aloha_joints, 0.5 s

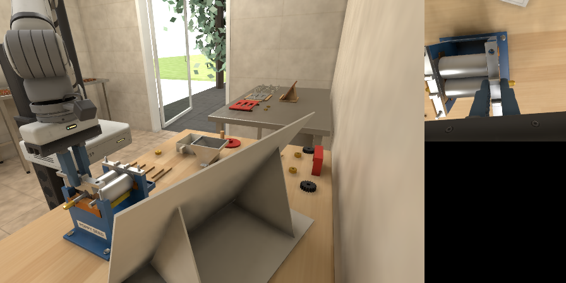R joints 34 31 90 2 59 -34, 539 -322 1014, 2 1 -100, -3 -100 -1, 14. Torso joints 498. Base. Camera 935 -554 1245, -39 83 -39, 91 41 -2
[0.601, 0.534, 1.568, 0.027, 1.026, -0.590, 0.12, 0.498, 0.000, 0.000, 0.000]

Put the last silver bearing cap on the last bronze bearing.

[0.597, 0.548, 1.573, 0.014, 1.012, -0.579, 0.00, 0.498, 0.000, 0.000, 0.000]
